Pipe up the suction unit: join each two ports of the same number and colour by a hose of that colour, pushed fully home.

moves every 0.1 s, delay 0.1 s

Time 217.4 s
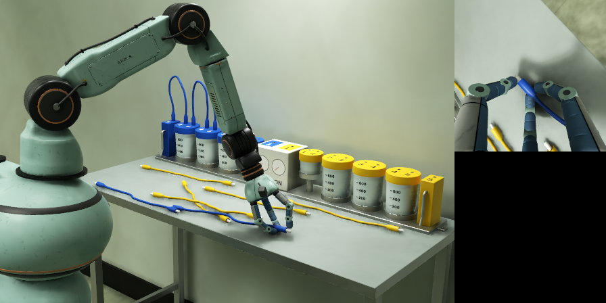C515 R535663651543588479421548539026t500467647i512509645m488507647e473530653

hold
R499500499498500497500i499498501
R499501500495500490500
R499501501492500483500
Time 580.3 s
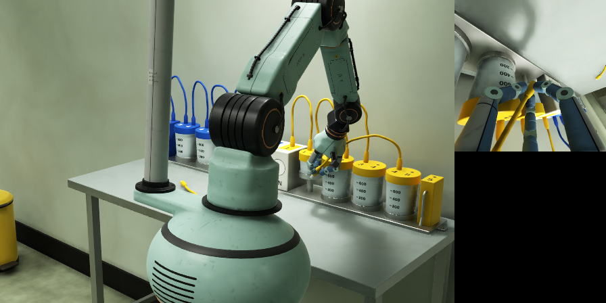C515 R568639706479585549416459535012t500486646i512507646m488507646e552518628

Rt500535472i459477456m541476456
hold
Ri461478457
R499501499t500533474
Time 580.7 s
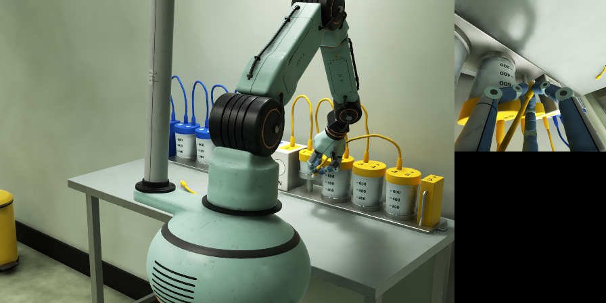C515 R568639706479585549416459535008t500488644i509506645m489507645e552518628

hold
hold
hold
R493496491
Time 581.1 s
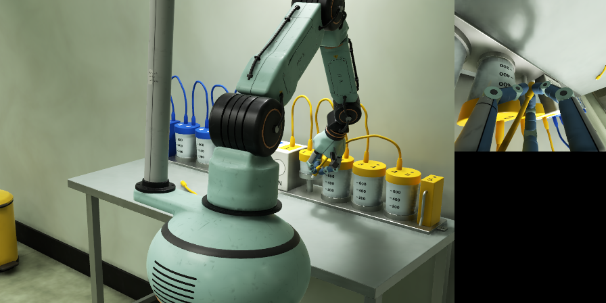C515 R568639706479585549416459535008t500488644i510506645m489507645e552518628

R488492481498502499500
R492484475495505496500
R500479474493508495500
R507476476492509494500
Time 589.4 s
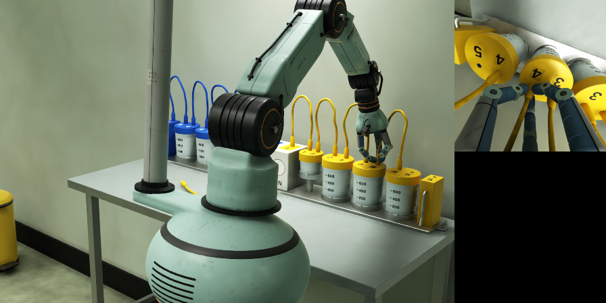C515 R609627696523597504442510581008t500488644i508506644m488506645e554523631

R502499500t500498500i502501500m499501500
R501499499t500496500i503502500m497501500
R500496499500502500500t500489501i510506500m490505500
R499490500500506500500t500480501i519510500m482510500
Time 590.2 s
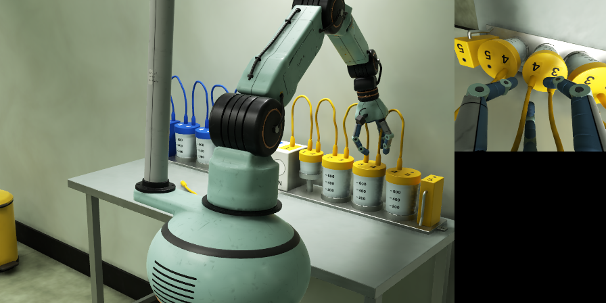C515 R608616696523597500458511590051t500467646i529517646m470517646e551519629

R497450500499511500500t500499500m501500500
R499447500500505500500
R499446499500502500500
R496448496
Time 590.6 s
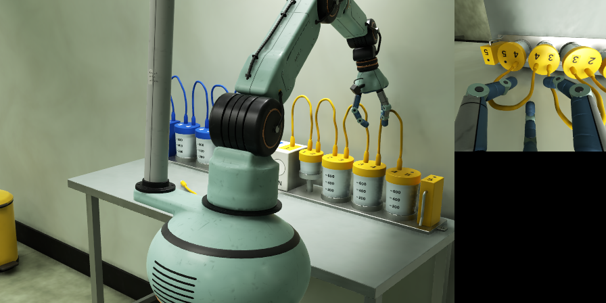C515 R607593695523597497468511594051t500467646i529517646m471517647e548512625

R485461484
R474474472
R464490467
R459505470499500502500
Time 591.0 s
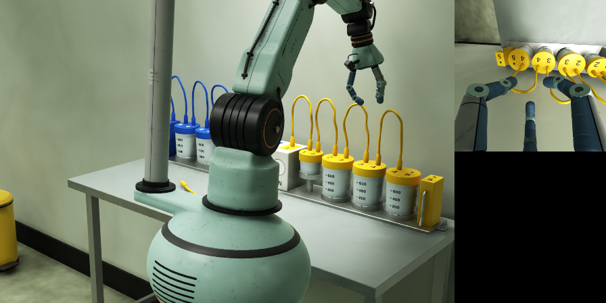C515 R597581686524597497468511594051t500466646i529517646m471517647e540499615

R456518479499499503500
R456527490499499503500
R456531495499499504500
R455532496499499504500
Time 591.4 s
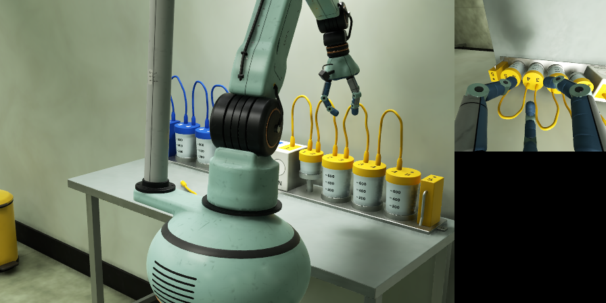C515 R577591680520598496466510593051t500466646i529517646m471517647e532494610

R456531495500499504500
R455531495500499504500
R455531496
R456531496500499503500
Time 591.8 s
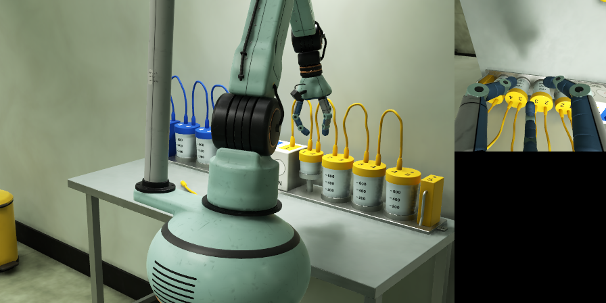C515 R558605678516599496465509593051t500466646i529517646m471517647e527494612

R456531496500499504500
R456531496499499504500
R456531495499499504500
R456531495500499504500
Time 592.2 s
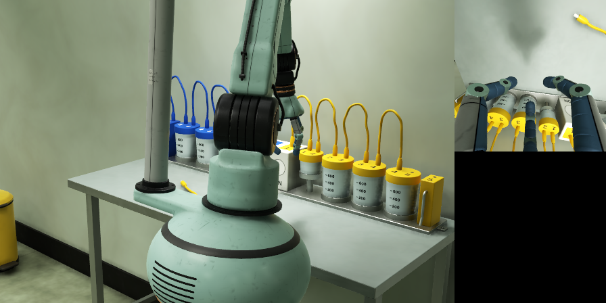C515 R538619676511599495463508592051t500466646i529517646m471517647e522496617

R456530496500499504500
R455531496500499504500
R456531496500499504500
R457531496500499504500
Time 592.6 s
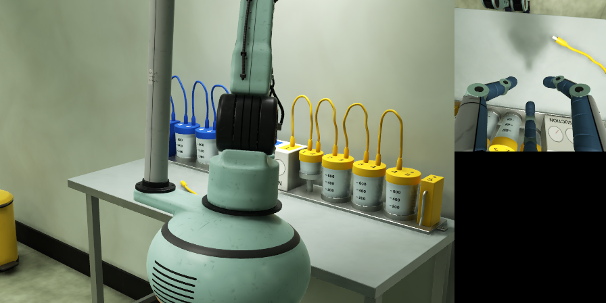C515 R518633675506600496461506592051t500466646i529517646m471517647e516501625

R457531495500499503500
R458529495500499503500
R465524496500499503500
R476516498500500503500
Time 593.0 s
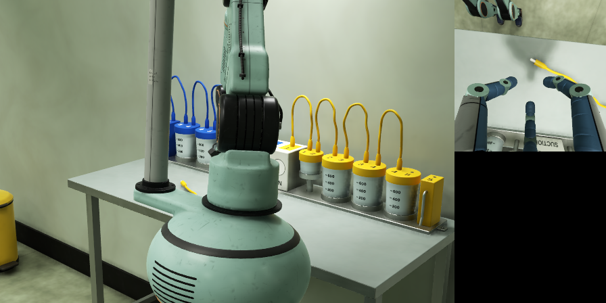C515 R501645673503600495460505591051t500466646i529517646m471517647e507507632

R487509499
hold
hold
R500500500
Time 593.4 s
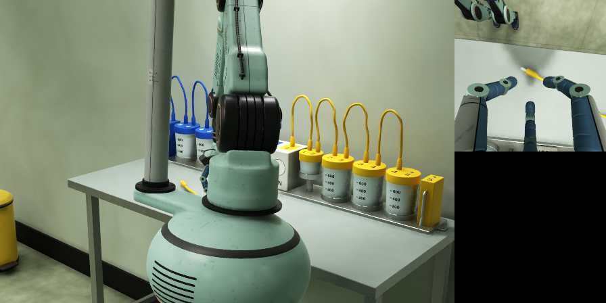C515 R497647673501600495460505591051t500466646i529517646m471517647e506509634

hold
hold
Ri488493500m512493500
hold
Rm511494500
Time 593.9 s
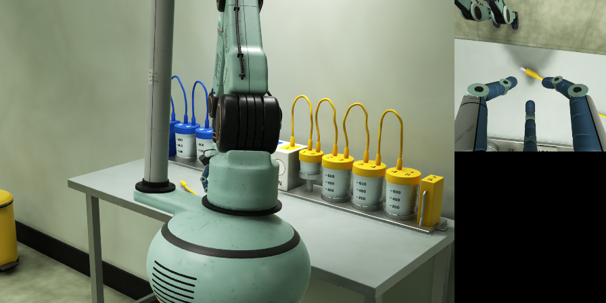C515 R497647673501600495460504591040t500466646i521512647m478513647e506509634

Ri495497500
hold
hold
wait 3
R499507500500499500500
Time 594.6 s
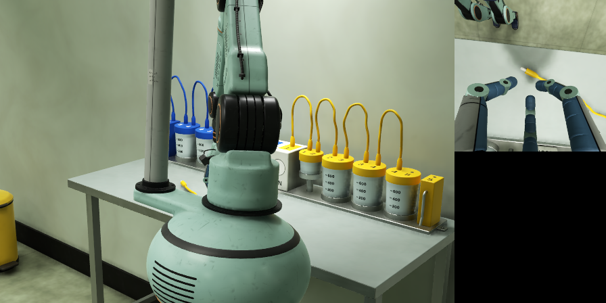C515 R497647673501600495460504591032t500467646i516509647m484510647e506509634

R498514500
R498520501500499499500
R498523501501498499500
R498525501
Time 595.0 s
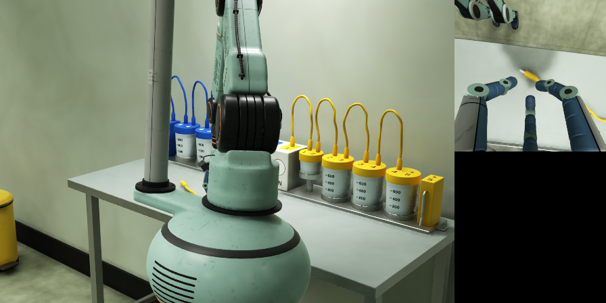C515 R497654673502600495458505591032t500467646i516509647m484510647e504515639

R498523501501499500500
R499519500
R499514499
R500507500
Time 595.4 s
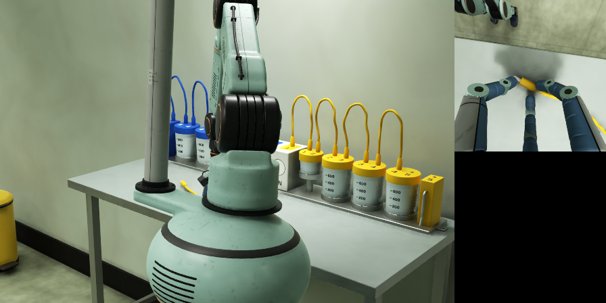C515 R496663673502600496457504590032t500466646i516509647m484510647e503521643

hold
hold
hold
hold
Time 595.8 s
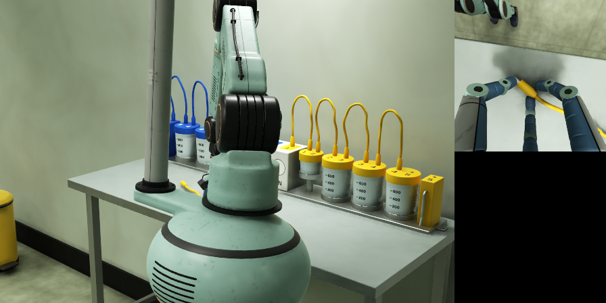C515 R496664673502600496457504590032t500466646i516509647m484510647e503521643

hold
Ri498499500m501499500
Ri495497500m505497500
hold
hold
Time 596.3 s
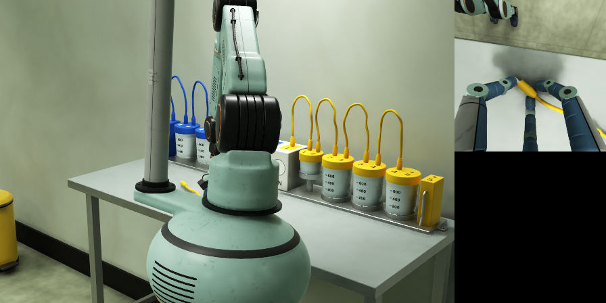C515 R496664673502600496457504590028t500466646i514508647m486508647e503521643

hold
hold
Ri498499499
Rm501499499
Ri497499499m502498499
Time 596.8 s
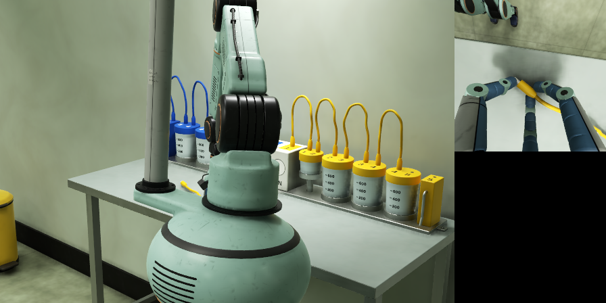C515 R496664673502600496457504590026t500466646i512507647m488507647e503521643

hold
Ri497498499m503498499
hold
hold
R500501501493500496500
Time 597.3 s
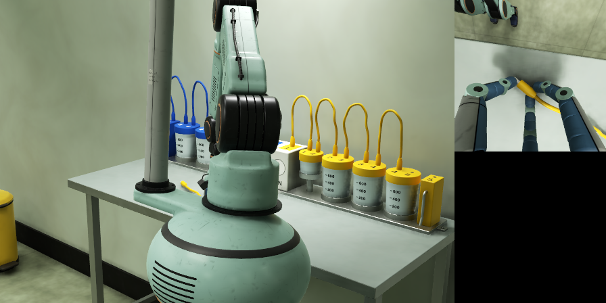C515 R496664673502600496457504590025t500466646i512507647m488506647e503521643

R500500503486500493500
R499499504481500490500i500501500m500501500
R499498504477500488500
R498499505473500486500i500502500m500502500
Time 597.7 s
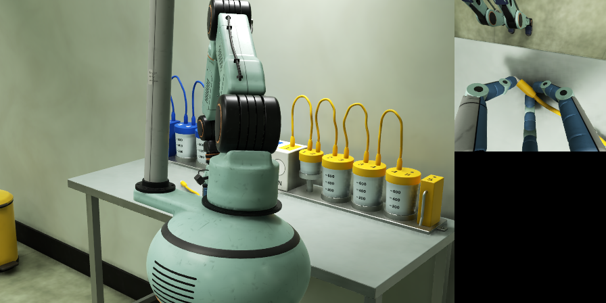C515 R496664674515594469459534585025t500466646i512507647m488507647e498531648

R498500506472500486500i500501499m501502499
R498501505474500487500m501501499
R498502503478500488500i500499500m500499500
R499501501485500492500
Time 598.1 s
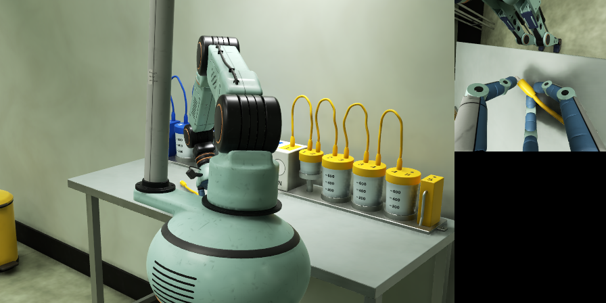C515 R495663675531571437469570564026t500466646i512508646m488508646e492556656

hold
R500500500498500499500
hold
R500501500500500500500
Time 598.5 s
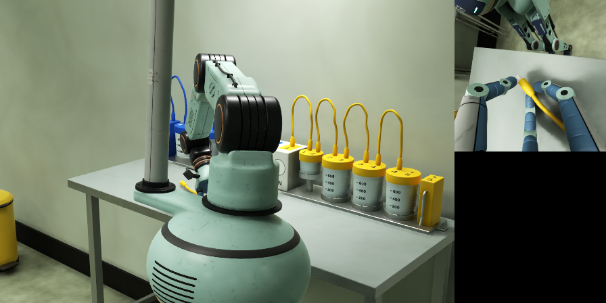C515 R495663675533566433471575560025t500466646i512507647m488507647e491562656

hold
hold
R499499500503503490500t500508500i501501500m499501500
R498498500506505480500t500512500
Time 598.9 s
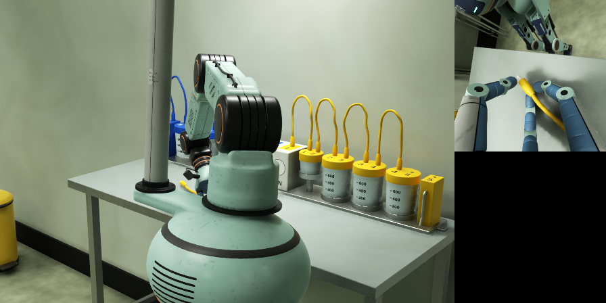C515 R496663675535565433477575562024t500468646i512507647m488507647e490562656

R497498499508503477500t500512500
R498497499510501476500t500512500
R499496500511500476500t500504498i492495496m508495496
R499495500510500479500t500504500i500499500m500499500
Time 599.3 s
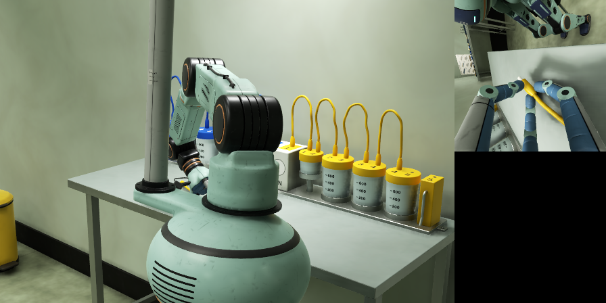C515 R495661675556558440506569572015t500482646i513507647m488507647e483564654

R499497500506500487500t500504498i493496496m507496496
Rt500513495i485492491m515492491
R500500500t500519490i475487483m524487483
Ri476488483
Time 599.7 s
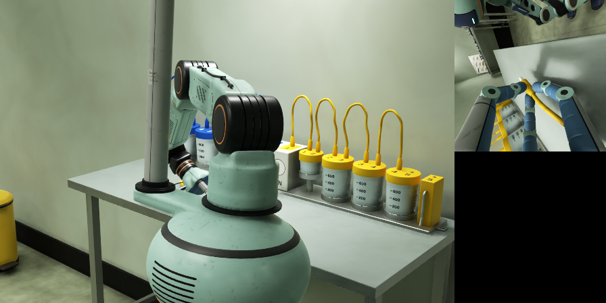C515 R495660675562554443513564576010t500486645i511505645m489505645e480565654

Rt500514492i478489485m521489485
R500499500t500512494i480491488m519491488
R500498500t500510495i482492489m518492489
R500496500
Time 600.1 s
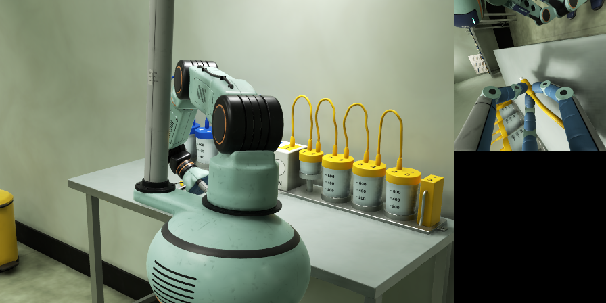C515 R495660675562554443513564576009t500486645i511505645m490505645e480565654

R500493500t500509496i483492490m517493491
R500490500i483493491m516493491
R500489499t500508496i484493491
R500488500t500507496i485494491m515494491
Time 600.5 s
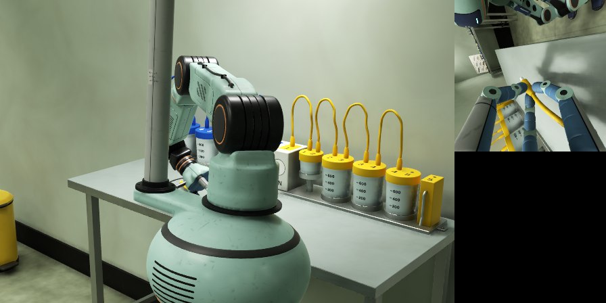C515 R495656675562554443513564576010t500486645i511506646m489506646e480561653

R500492500t500506497i486495493m513495493
Rt500505498i487496494m512496494
hold
R500500500500500499500t500505498
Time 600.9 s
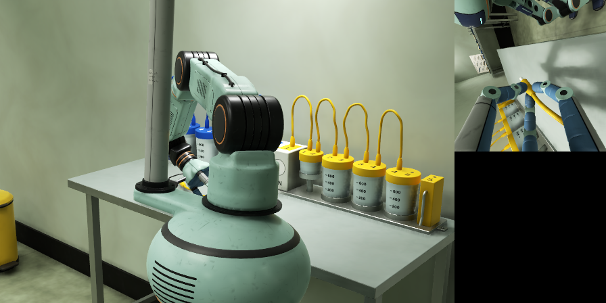C515 R495654675562554443513564576010t500486645i511506646m489506646e480559653

Rt500504498i488497494m511497495
Rt500503499i490497495m509498496
R501500500500500501500t500504498i487496493m512496494
R508496498499498503500t500512494i478491486m521491487
